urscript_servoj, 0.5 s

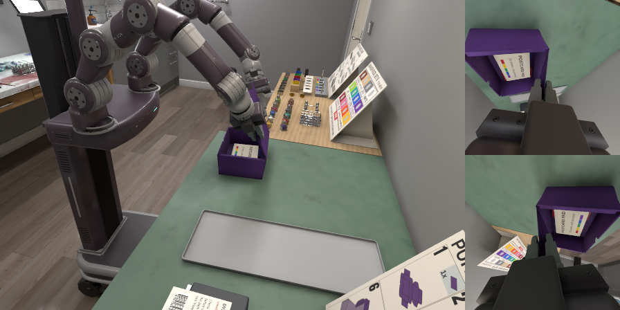R joints 5 29 16 88 53 40 39, 571 -119 156, 34 49 -80, -92 0 -39, 16. L joints -3 30 15 88 53 37 46, 573 57 156, 32 -50 -80, 93 0 37, 10. Torso joints 645. Base. Camera 606 -964 574, -11 85 -51, 99 16 5
servoj([0.0901, 0.4998, 0.2874, 1.5297, 0.9256, 0.7052, 0.6873]) # right
rq_move(212) # right
servoj([-0.0454, 0.5271, 0.2533, 1.5306, 0.9331, 0.6477, 0.8011]) # left
rq_move(229) # left
set_torso([0.645])
set_base([0.000, 0.000, 0.0000])

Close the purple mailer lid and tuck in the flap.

servoj([0.0969, 0.3513, 0.4651, 1.6242, 1.2755, 0.5906, 0.2591]) # right
rq_move(225) # right
servoj([-0.0488, 0.3726, 0.4480, 1.6117, 1.3160, 0.5217, 0.3410]) # left
rq_move(243) # left
